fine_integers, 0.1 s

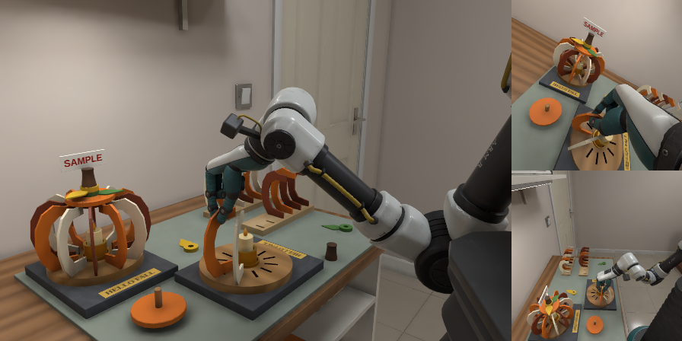R 458 -328 167, 16 9 -98, 82 -57 8, 0, tips 15 39 124, 16 54 126, 6 44 65, -10 42 58, -21 41 53. Base. Camera 279 320 422, 17 -95 -25, -98 -17 1
45820,-32799,16699,-27597,-14569,-2881,0,1504,3882,12425,1617,5443,12582,637,4419,6511,-981,4206,5821,-2139,4134,5287,0,0,0

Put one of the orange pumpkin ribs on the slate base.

45755,-32757,16302,-27598,-14568,-2892,10,1709,4480,12276,1757,4781,12315,632,4414,6492,-991,4178,5845,-2107,4136,5282,9,8,2
